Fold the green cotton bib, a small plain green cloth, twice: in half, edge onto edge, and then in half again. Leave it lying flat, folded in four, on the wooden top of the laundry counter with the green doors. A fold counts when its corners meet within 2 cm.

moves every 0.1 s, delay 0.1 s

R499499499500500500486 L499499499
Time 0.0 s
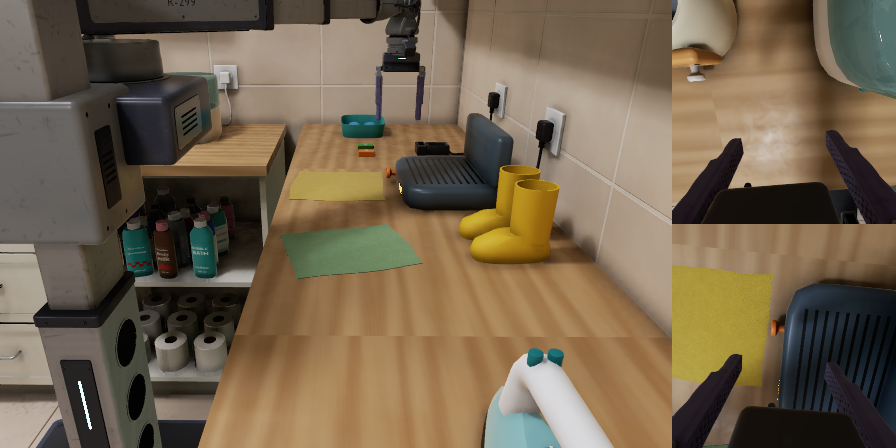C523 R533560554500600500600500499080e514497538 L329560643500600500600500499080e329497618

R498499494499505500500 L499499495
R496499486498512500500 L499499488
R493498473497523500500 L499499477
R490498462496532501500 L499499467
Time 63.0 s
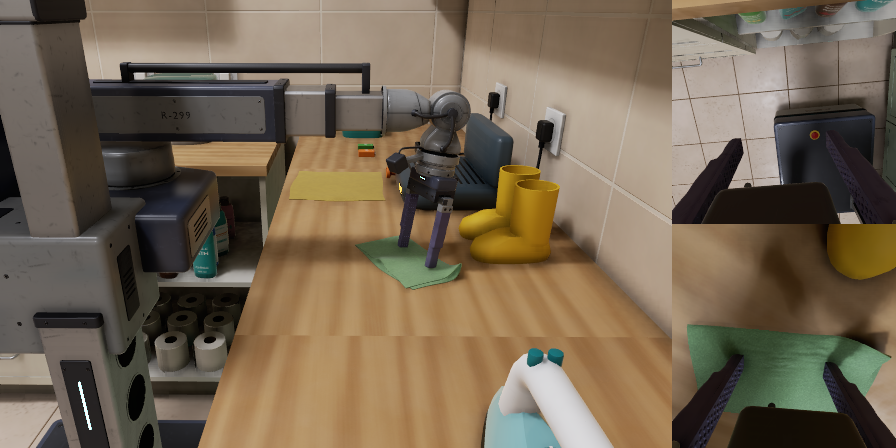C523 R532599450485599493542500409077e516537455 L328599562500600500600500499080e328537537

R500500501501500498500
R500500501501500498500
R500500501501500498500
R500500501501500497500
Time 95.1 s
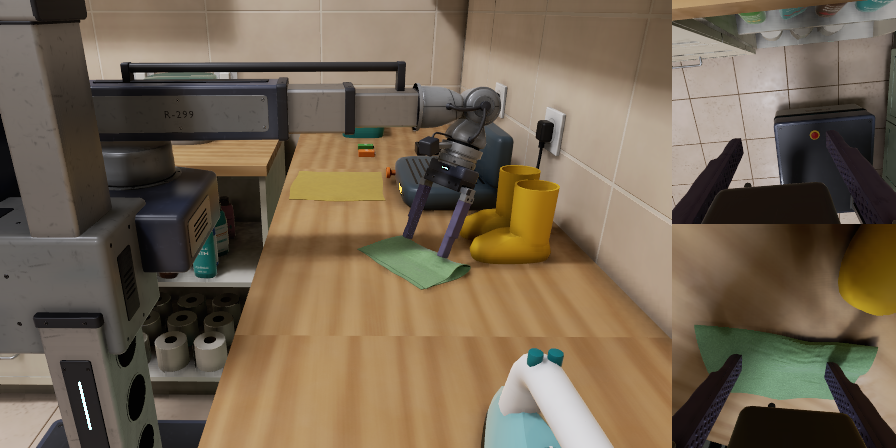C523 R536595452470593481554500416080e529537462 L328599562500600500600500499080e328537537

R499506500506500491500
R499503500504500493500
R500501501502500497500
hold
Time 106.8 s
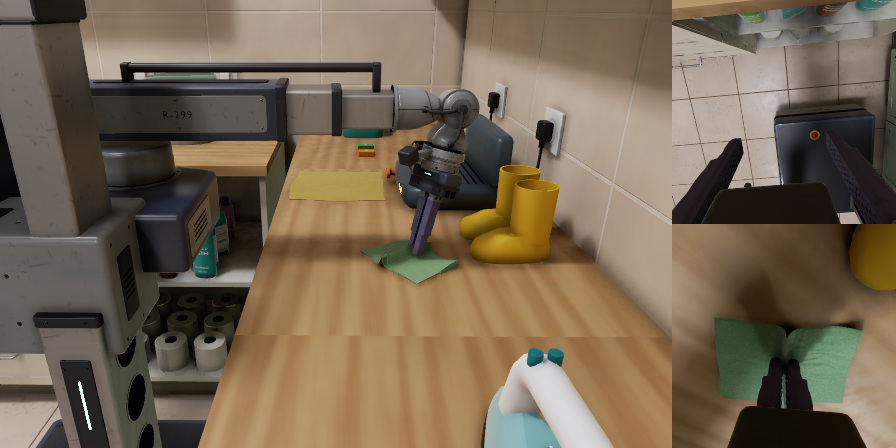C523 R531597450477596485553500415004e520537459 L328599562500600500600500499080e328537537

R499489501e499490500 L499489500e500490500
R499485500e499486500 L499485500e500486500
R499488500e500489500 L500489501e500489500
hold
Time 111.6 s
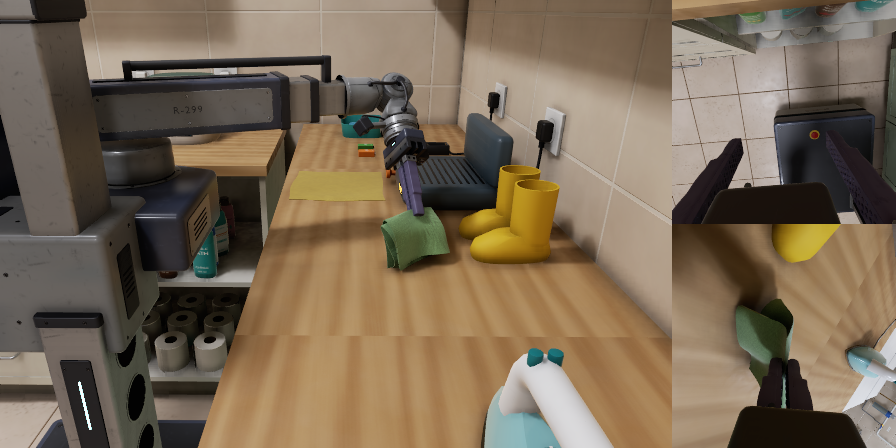C523 R531580450512570430539432438003e500536486 L328599562500600500600500499080e328536537

hold
hold
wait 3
R495499506
R492499512
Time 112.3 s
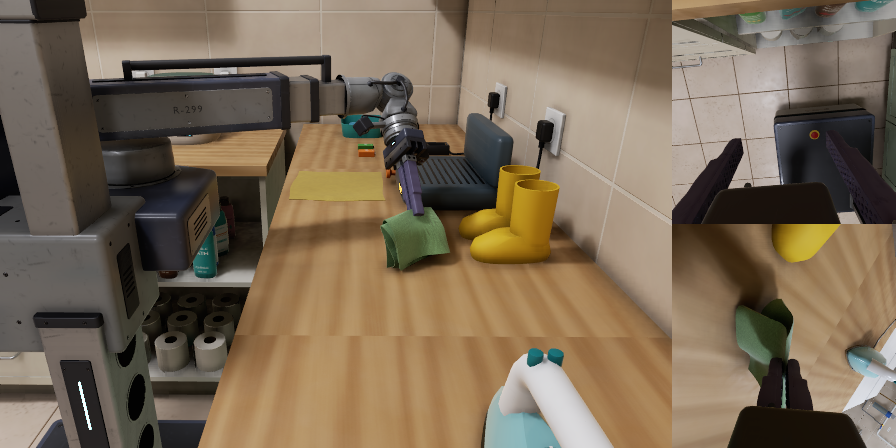C523 R531580450512570430539432438003e499536486 L328599562500600500600500499080e328536537

R489499517
R490499516500501500500
R493499511
hold
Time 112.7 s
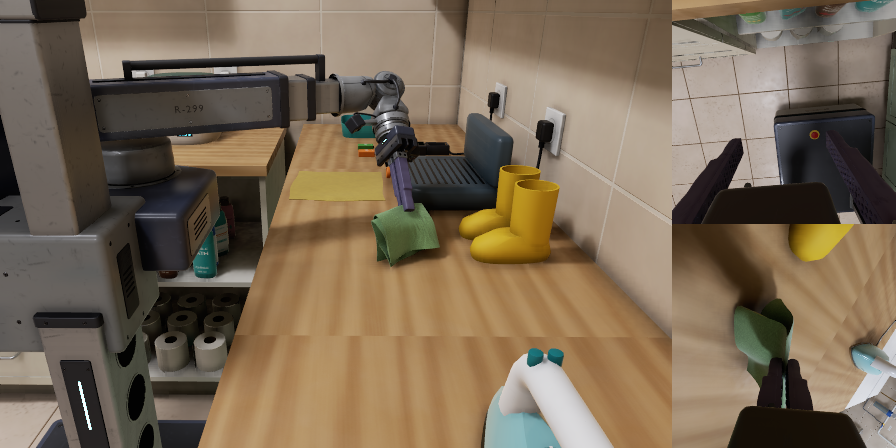C523 R527580456512570430539432438003e497536491 L328599562500600500600500499080e328536537

hold
hold
hold
hold
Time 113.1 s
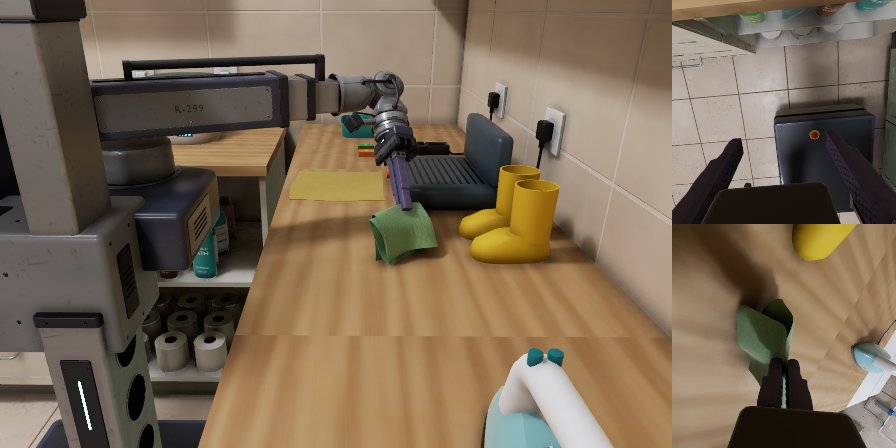C523 R527580456511570430539432438003e497536491 L328599562500600500600500499080e328536537

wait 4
R499499501
R497500503
R496501506501500500500
R494502509502500501500
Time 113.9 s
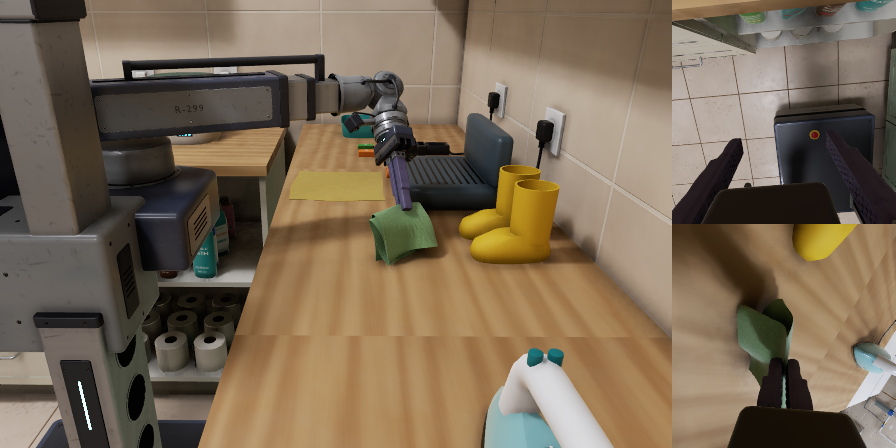C523 R527580457511571430539432438003e496536491 L328599562500600500600500499080e328536537

R493502511
R493502511501500501500
R493501511501500501500
R493501511
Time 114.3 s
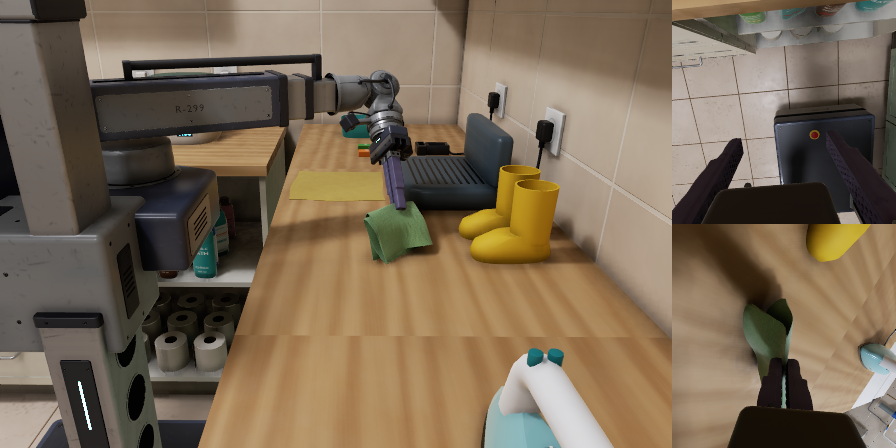C523 R524582461511572432540434436003e495536493 L328599562500600500600500499080e328536537

R493501510501500500500
R495500506
hold
hold
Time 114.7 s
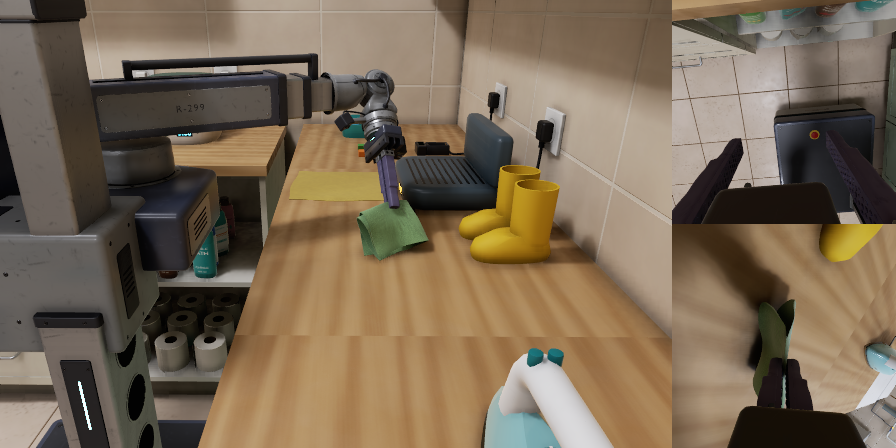C523 R522582464510573433540435436003e493536495 L328599562500600500600500499080e328536537

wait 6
R500499501
R500501501 L499501500
R500505501e500506500 L499505500e500506500
R499509500e500510500 L499510501e500510500
R499508500e500510500 L500509501e500510500
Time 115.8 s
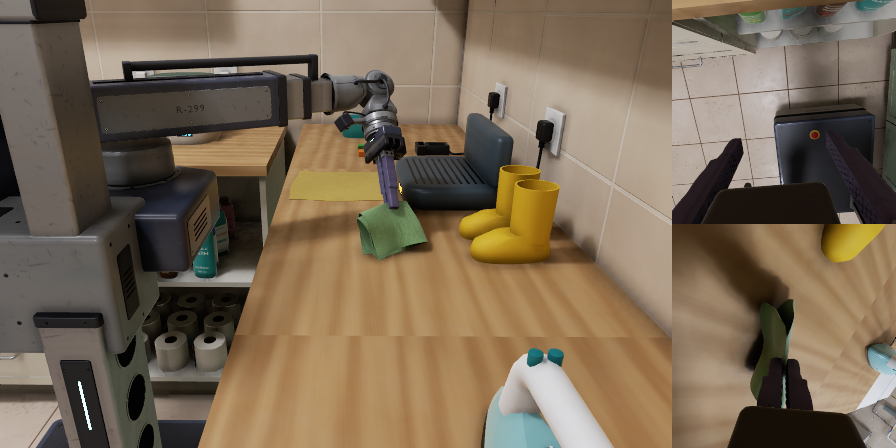C523 R522583464510573433540435435003e493538495 L328600562500600500600500499080e328538537

hold
hold
hold
hold
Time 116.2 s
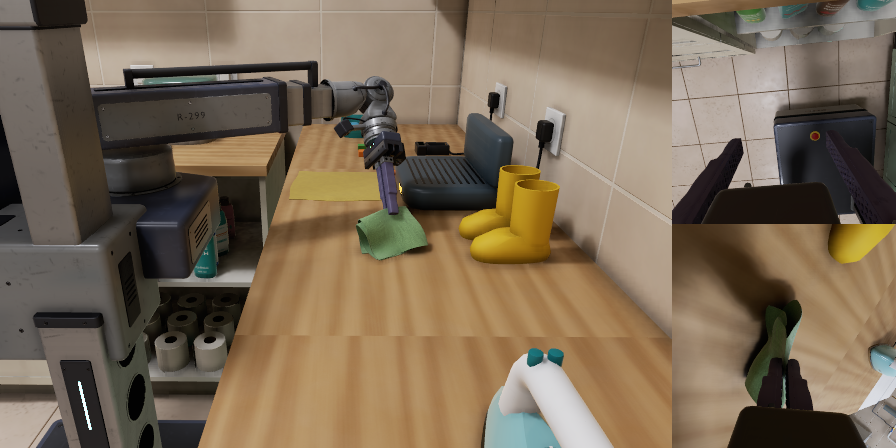C523 R522585464510573433540435435003e493539495 L328602562500600500600500499080e328539537

R497499505
R493499510
R491499514 L499500500
R491499513500499501500
R494499509
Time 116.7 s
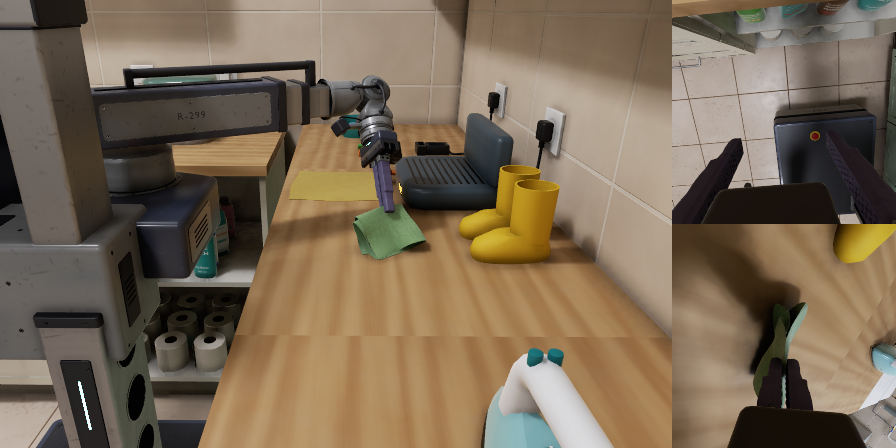C523 R520585468510573433540435436003e491539498 L328602562500600500600500499080e328539537

hold
hold
hold
hold
R500499500
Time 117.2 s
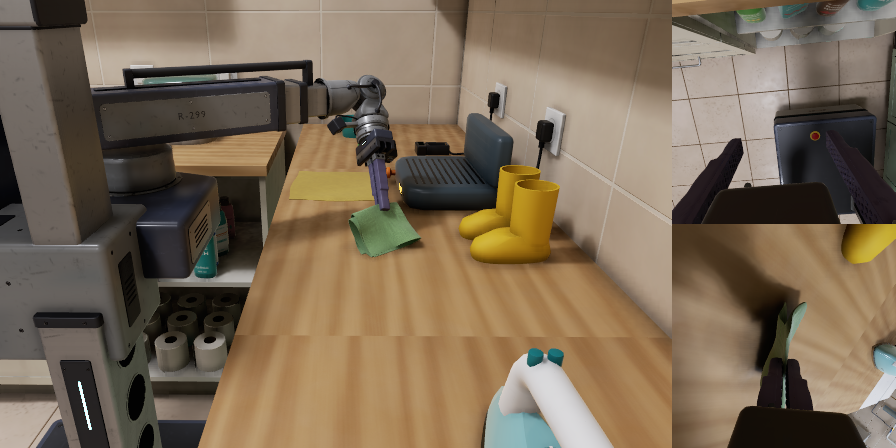C523 R519585469510573433542436436003e490539499 L328602562500600500600500499080e328539537

R500503500e501504500 L500504500e500504500
R500508500e500509500 L500509500e500509500
R499511500e500512501 L500512500e500512500
R499507500e500509501 L499508500e500509500
hold
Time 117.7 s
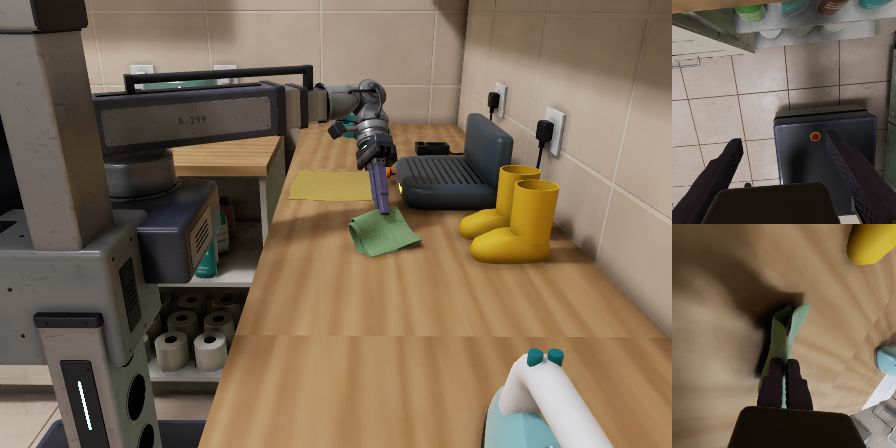C523 R519588469510573433542436436003e490543499 L328605562500600500600500499080e328543537

hold
hold
hold
R495499509500501499500
R490498516
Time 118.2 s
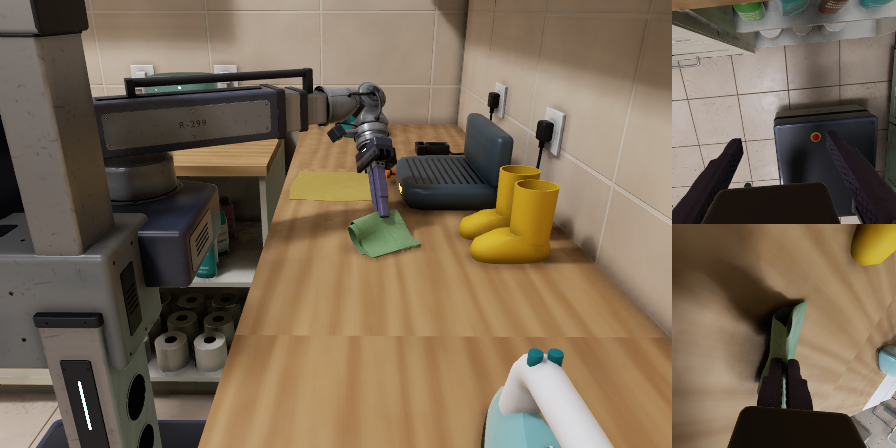C523 R518589470510573433541435436003e490543500 L328605562500600500600500499080e328543537

R490498515 L500500501
hold
hold
R500499500
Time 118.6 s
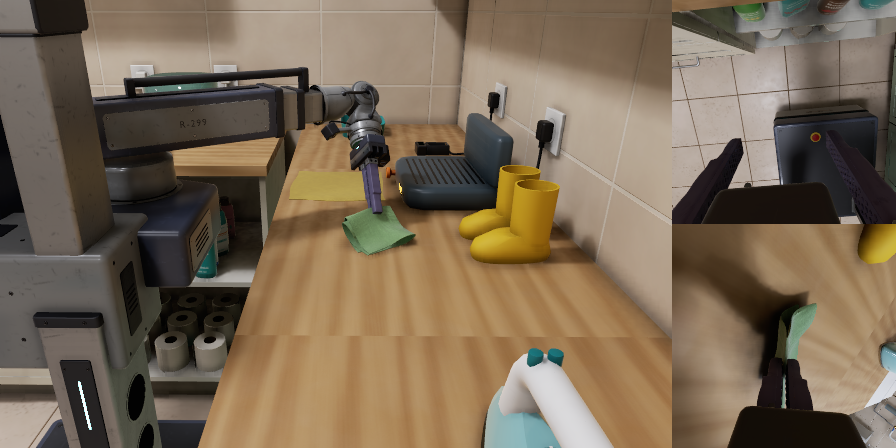C523 R516589474510573433540435436003e488543503 L328605562500600500600500499080e328543537

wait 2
R500500500 L499502500
R500505500e501507501 L499506500e500507500
R500510500e501511501 L500511500e500511500
R499510500e500511501 L500511500e500511500
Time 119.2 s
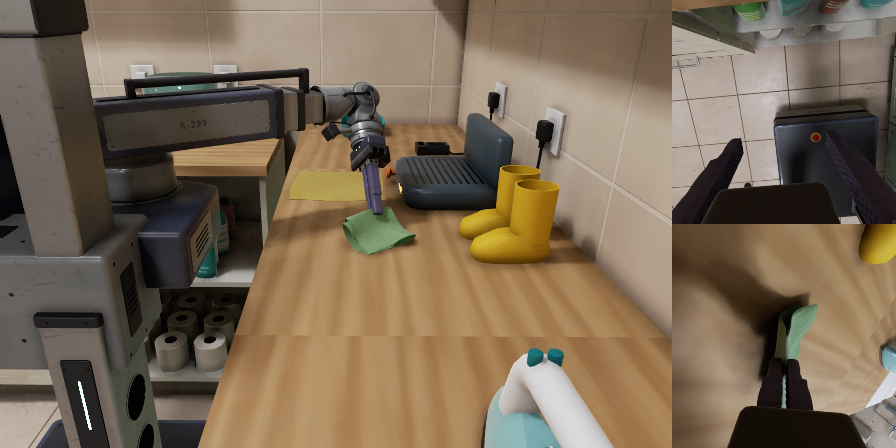C523 R516590474510573433540435436003e488545503 L328607562500600500600500499080e328545537

hold
hold
hold
R500498500
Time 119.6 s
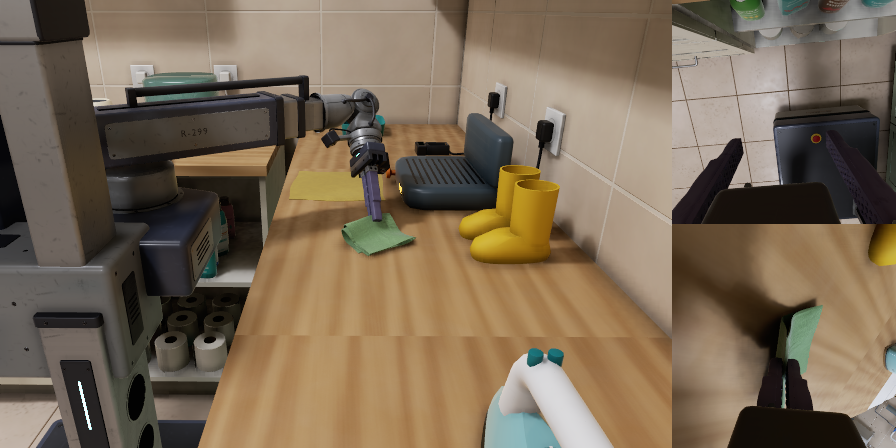C523 R516592474510573433540435436003e488546503 L328609562500600500600500499080e328546537

R498498503499500500500
R494498509
R492499513
R494499509
hold
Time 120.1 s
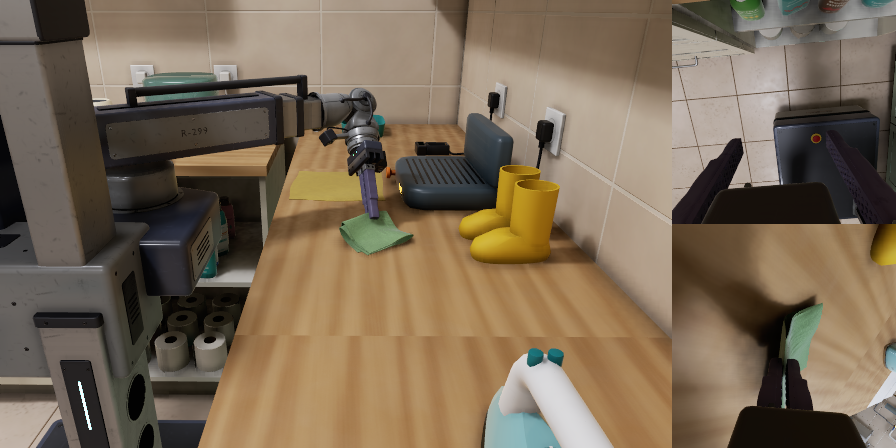C523 R514592477510573432541435436003e487546506 L328609562500600500600500499080e328546537

hold
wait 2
R500502501 L500502500
R500506500e501507500 L500506500e500507500
R499509500e501510500 L500509500e500510500
